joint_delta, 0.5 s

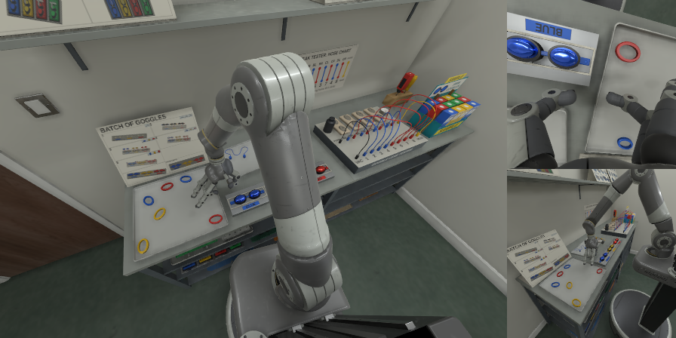R joints -14 26 7 116 -13 54 -103, 470 166 893, -15 2 -99, -30 95 6, 49, tips 0 -37 159, 30 125 157, 0 35 161, -30 124 157. Torso joints 730. Base. Camera 14 139 1593, 61 -15 -78, -24 -97 0

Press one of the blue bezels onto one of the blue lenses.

R397562513387484523556501t500499500i500500501m500500500r500500500 B500500500
